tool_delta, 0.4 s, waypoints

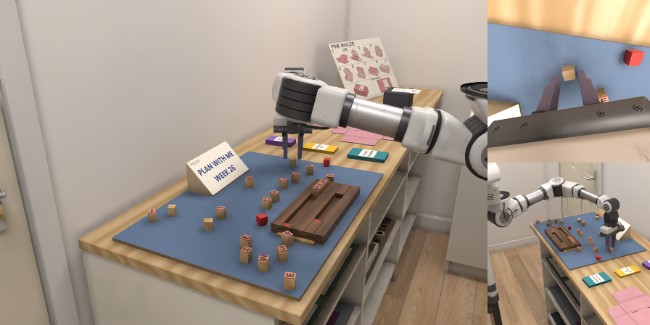R 135 453 1231, 0 100 0, 99 0 -15, 31. Base. Camera 498, -1 36 93, 100 2 0

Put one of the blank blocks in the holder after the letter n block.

R500500509
